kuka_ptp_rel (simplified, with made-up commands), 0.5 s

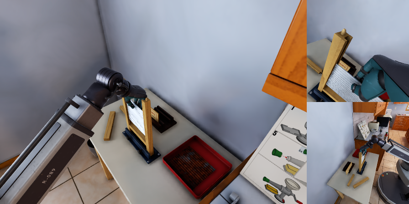R joints -1 115 46 0 -79 11, 636 29 267, -1 12 -99, 99 -14 -3, 1, tips 15 39 122, 20 55 121, 4 54 123, -12 53 119, -28 52 107. Torso joints 444. Base. Camera 229 -440 798, 57 50 -64, 64 -77 -4

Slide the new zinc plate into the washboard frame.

PTP_REL {A1 -0.08, A2 -2.82, A3 -11.0, A4 -0.04, A5 2.82, A6 0.05}
GRIP(0.0)
SET_thumb({thumb_x -1.0, thumb_y -10.0, thumb_z 4.9})
SET_index({index_x -0.2, index_y 6.9, index_z 2.3})
SET_middle({middle_x -0.4, middle_y 2.6, middle_z 0.7})
